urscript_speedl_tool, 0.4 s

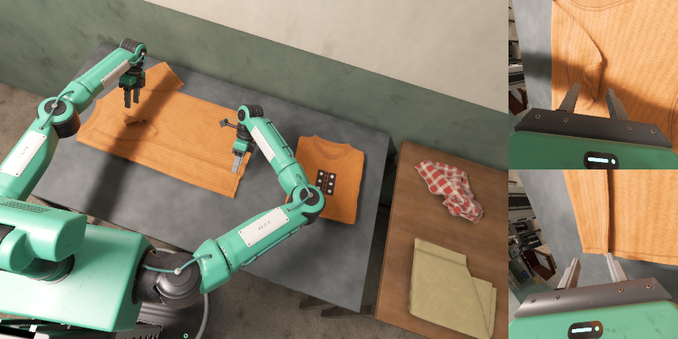R 25 1091 523, -19 81 -55, 26 58 77, 50. L -400 1090 787, -17 86 -49, 27 52 81, 50. Base. Camera 1175, 7 90 42, 100 -8 0

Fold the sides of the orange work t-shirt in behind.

speedl(in_tool([0.006, 0.000, 0.000, -0.02, -0.02, -0.01]), a=5) # right
rq_move(140) # right
speedl(in_tool([0.006, -0.006, 0.003, 0.00, 0.00, 0.00]), a=5) # left
rq_move(140) # left
set_base([0.001, 0.000, -0.005])
